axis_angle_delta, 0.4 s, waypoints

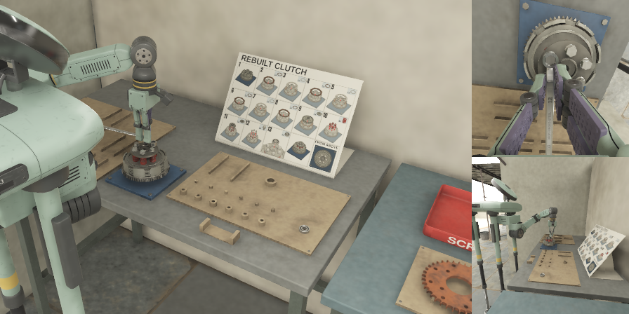R 569 109 125, -5 2 -100, -96 -27 5, 10. Base. Camera -301 -855 856, 68 50 -53, 61 -79 3

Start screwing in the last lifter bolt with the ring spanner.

position: 2.2 -0.8 0.0; rotation: -0.01 -0.01 -1.00 53.7; gripper: 0.0
base: 0.0 0.0 0.0
